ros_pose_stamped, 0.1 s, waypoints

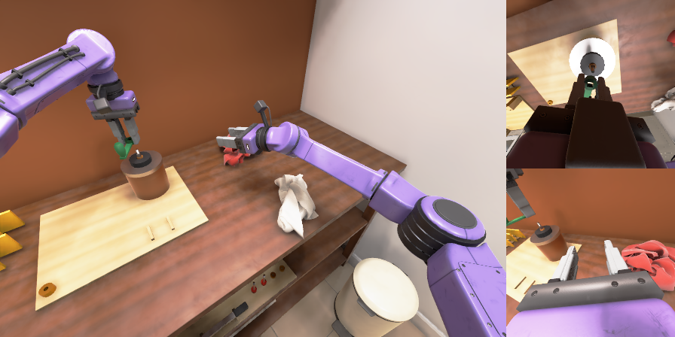R 701 103 172, 46 85 -26, 88 -47 0, 50. L 626 358 207, 0 -1 -100, 20 -98 1, 24. Base. Camera 135 3 531, 76 3 -65, 3 -100 0
right_pose: {position: {x: 0.7009, y: 0.1025, z: 0.1721}, orientation: {x: -0.682, y: -0.406, z: -0.522, w: 0.314}}
right_gripper: {position: 0.0504}
left_pose: {position: {x: 0.6257, y: 0.3581, z: 0.2070}, orientation: {x: 0.995, y: 0.101, z: -0.001, w: 0.003}}
left_gripper: {position: 0.0237}
base: {forward: 0.0000, left: 0.0000, turn_left: 0.000}

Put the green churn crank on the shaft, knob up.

right_pose: {position: {x: 0.7013, y: 0.1025, z: 0.1713}, orientation: {x: -0.681, y: -0.407, z: -0.521, w: 0.314}}
left_pose: {position: {x: 0.6327, y: 0.3695, z: 0.2065}, orientation: {x: 0.985, y: 0.172, z: 0.002, w: 0.000}}
left_gripper: {position: 0.0000}
